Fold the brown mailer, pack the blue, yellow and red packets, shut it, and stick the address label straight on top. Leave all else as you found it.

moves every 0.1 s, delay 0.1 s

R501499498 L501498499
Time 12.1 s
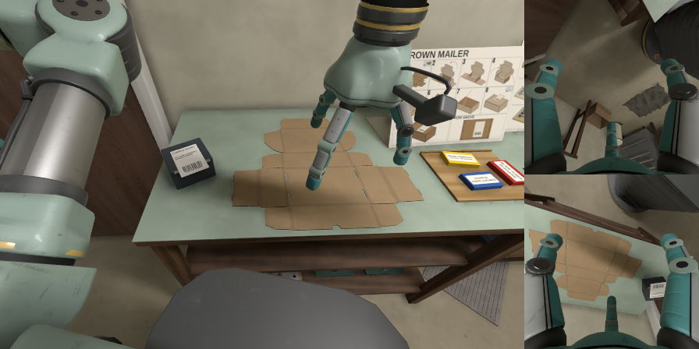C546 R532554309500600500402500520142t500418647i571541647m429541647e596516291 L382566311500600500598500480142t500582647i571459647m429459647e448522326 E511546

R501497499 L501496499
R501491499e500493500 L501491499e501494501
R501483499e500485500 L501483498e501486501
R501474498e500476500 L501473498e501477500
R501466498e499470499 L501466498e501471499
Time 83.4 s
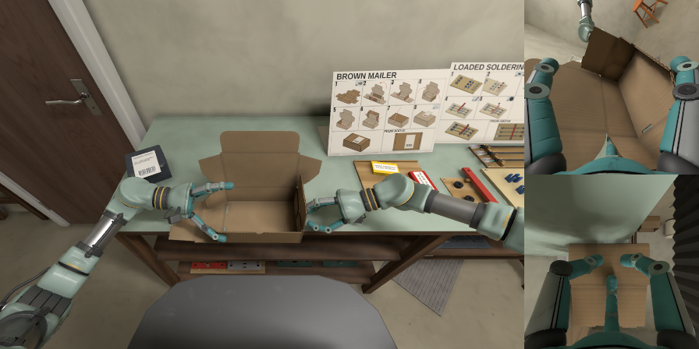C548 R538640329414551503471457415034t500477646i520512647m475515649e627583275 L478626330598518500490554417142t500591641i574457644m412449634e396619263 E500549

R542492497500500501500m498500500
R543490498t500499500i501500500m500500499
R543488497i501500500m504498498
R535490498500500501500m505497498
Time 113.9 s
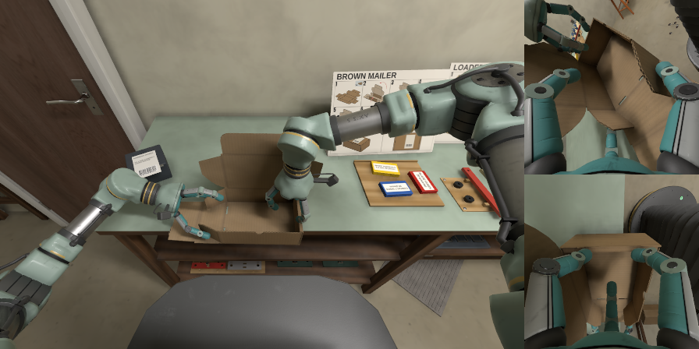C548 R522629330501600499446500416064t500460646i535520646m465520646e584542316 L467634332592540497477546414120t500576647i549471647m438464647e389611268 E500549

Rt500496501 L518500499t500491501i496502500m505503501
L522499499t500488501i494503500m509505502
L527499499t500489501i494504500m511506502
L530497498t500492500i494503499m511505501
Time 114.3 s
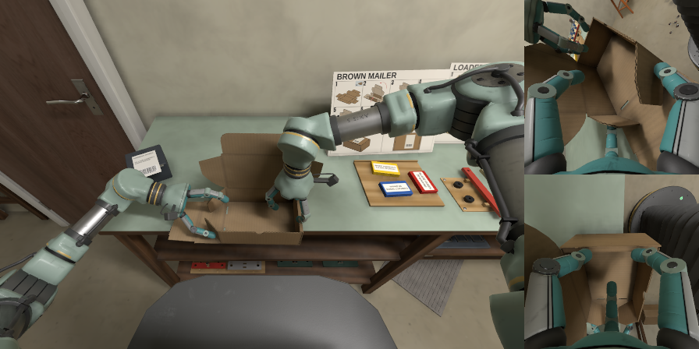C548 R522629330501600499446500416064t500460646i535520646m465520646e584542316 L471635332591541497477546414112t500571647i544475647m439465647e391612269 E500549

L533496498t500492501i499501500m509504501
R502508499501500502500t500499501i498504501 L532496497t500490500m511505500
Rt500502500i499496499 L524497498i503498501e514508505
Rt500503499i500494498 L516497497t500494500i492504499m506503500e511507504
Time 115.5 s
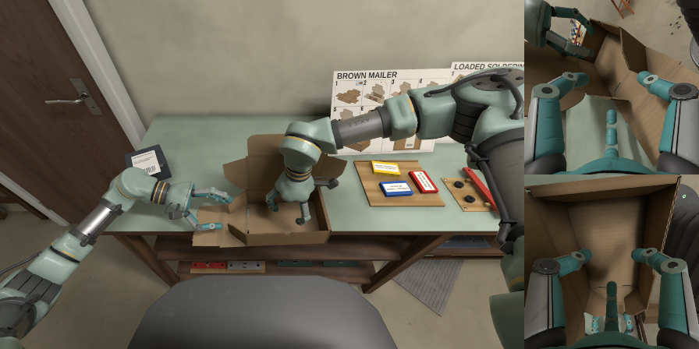C548 R522631329500600500446500416065t500459647i535520646m465520646e585544315 L472633331592540497477546414080t500549646i541476646m458476647e391612268 E500549

L471496500
hold
L495498499
hold
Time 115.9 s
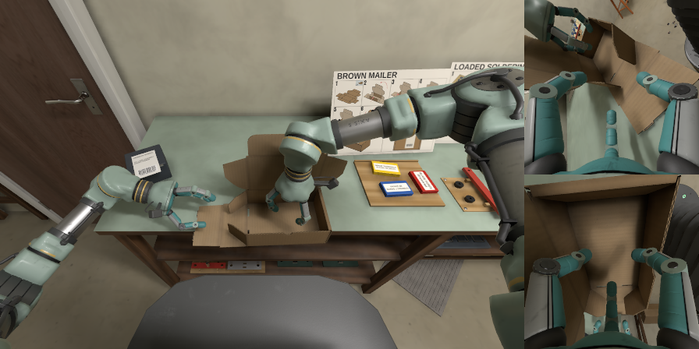C548 R522631329500600500446500416065t500459647i535520646m465520646e585544315 L462633332592540497477546414080t500548646i542476646m458476646e386609266 E500549

hold
hold
hold
L500499498
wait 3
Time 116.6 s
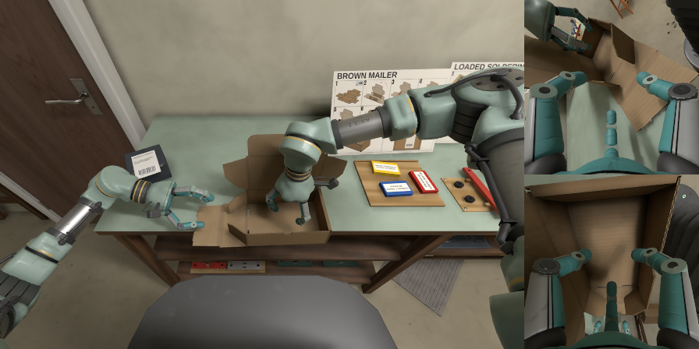C548 R522631329500600500446500416065t500459647i535520646m465520646e585544315 L462633332592540497477546414080t500548646i542476646m458476646e386608266 E500549

R507494499500498500500 L505498496500499500500t500503500i502499500m498499500
R513490499500497500500e509490496 L509498493500497500500t500504500i504498500m496498500
R519486499500496500500 L513498491501496499500t500505500i504498500m495498500
R522486499500496500500 L514498490501496499500
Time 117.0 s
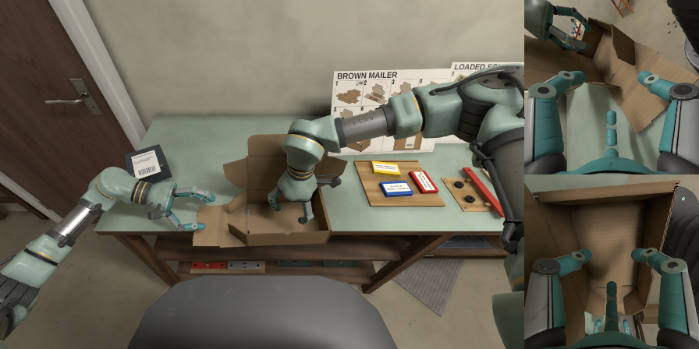C548 R524630329500600500447500415065t500459647i535520646m465520646e586543314 L463633331592540498478546414086t500551646i544475646m456475646e386609265 E500549

R524487499500496500500 L515498491500496499500t500504500i504498500m496498500
R528489500500496500500 L514498492500496499500m497498500
R532492500 L515499494t500505500i505497500m496497500
R535495500 L515499496500499499500t500503500i503498500
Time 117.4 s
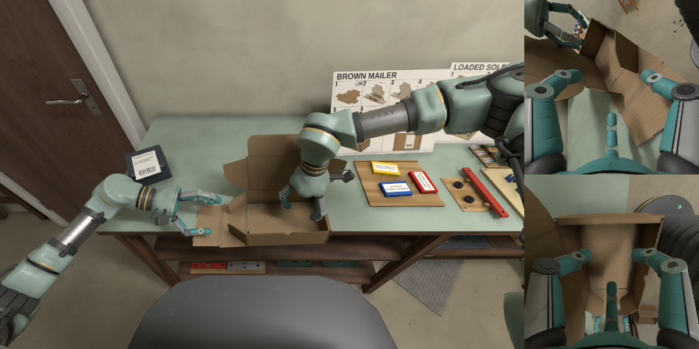C548 R531627329500600500451500413065t500459647i535520646m465520646e592539312 L467633329592539502483547413095t500555646i548473646m452473647e386612262 E500549

R536500500 L516499498500500498500t500506500i505497500m495497500
R535505500 L516499498t500503500i502499500m497499500
R527514500500500499500 L517499499500500498500t500506500i505497500m495497500e512510504
R518523499500500498500 L516499499500500498500t500502500i502499500m498499500e513510503
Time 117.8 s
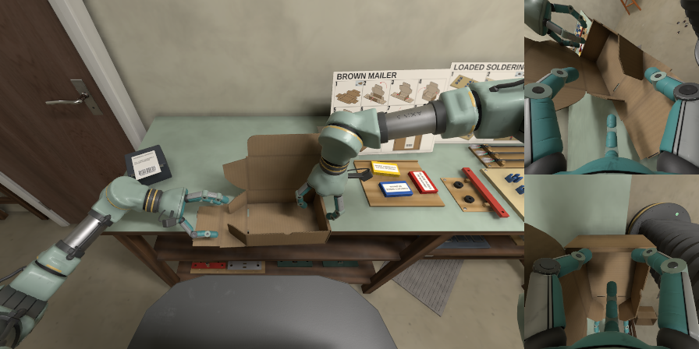C548 R542627330500600500452500412065t500459647i535520646m465520646e601538307 L472633328593537503484547413105t500561646i552470646m448470647e388614262 E500549

R509531499 L516499499500500497500t500506500i506497500m495497500e513510503
R503535499500500497500 L516499500t500501500i502499500m498499500
R499535499 L517499500501500498500t500504500i504497500m496497500
R497532498501500497500 L518499500
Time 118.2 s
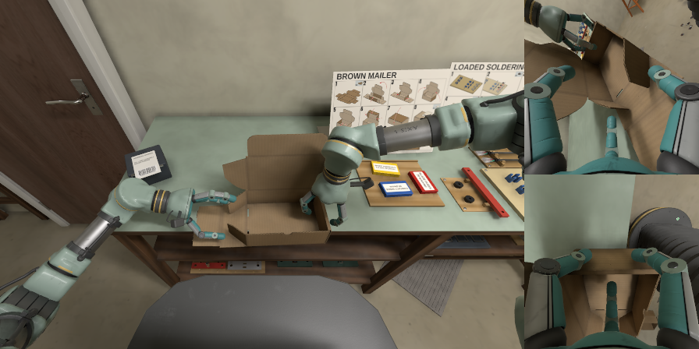C548 R545637330502600500452501412065t500459647i535520646m465520646e602543307 L477633328594535503485547413114t500565646i556468646m444468647e392616262 E500549

R495527498501500498500 L517499499
R496522499501500498500 L514499499
R497518499
R498515499
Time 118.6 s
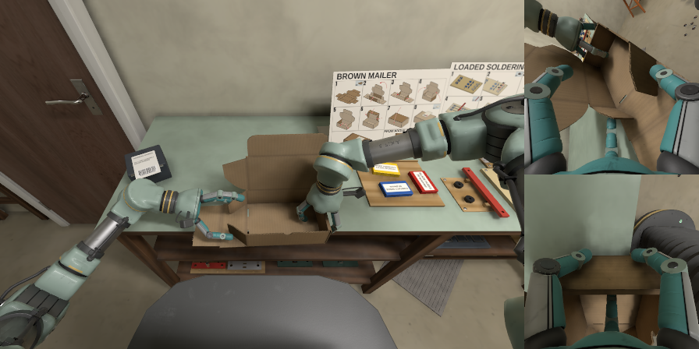C548 R544645330505600500452502412065t500459647i535520646m465520646e599550309 L482633328594534503485548413119t500568646i558466646m441466647e395618263 E500549

R499510499
Rm498500501
hold
R502506498m496501502
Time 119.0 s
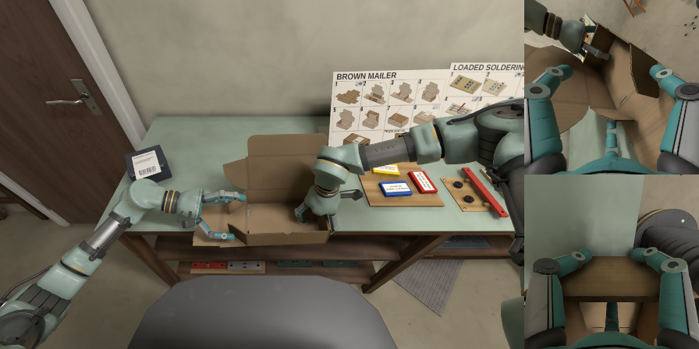C548 R543648330504600501452503412064t500459647i536520646m468520645e598552310 L482633328594534503485548413119t500568646i558466646m441466647e395619264 E500549

Rm496501503
Ri499501500m495501503
hold
Rm494501504
Ri498500501m493501504
hold
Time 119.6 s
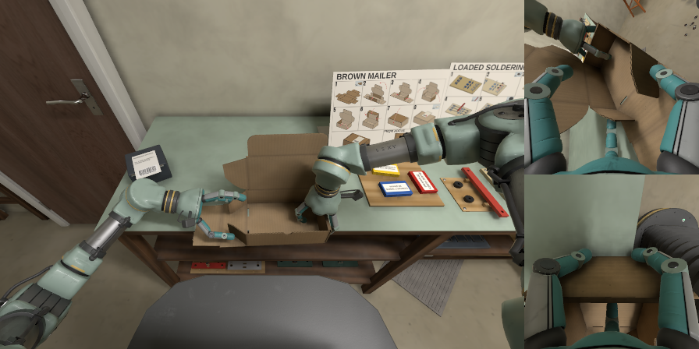C548 R543648331503600501452502412064t500459647i536520646m468520645e598552310 L482633329594534503485548413119t500568646i558466646m441466647e395619264 E500549

Rt500501500m492501504
Ri498501500m491502504
hold
Rm490502503
hold
Ri498501499m489502503 L500499500
hold
Ri499501499m488503503
L501499500t500498500i498501500m502501500
Rm487503503 L502500500499500501500
L503501500499500502500t500495500i496503500m504503500
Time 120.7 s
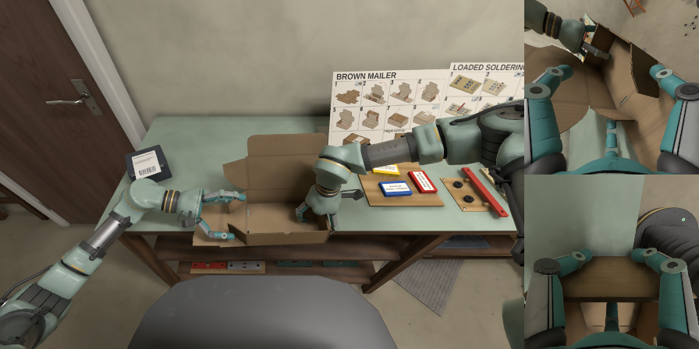C548 R543647331503600501452502412064t500459647i535520646m467520646e599552310 L482633329594534503485548413119t500567646i558466646m442466647e395619264 E500549

Rm486503503 L503501500i497502501m503502501
L504501500500500503500t500492501i491506501m508505501
Rm485503503 L504501500t500498500i497502500m504502500
Ri499500500 L504501500500500503500t500499500i497502499
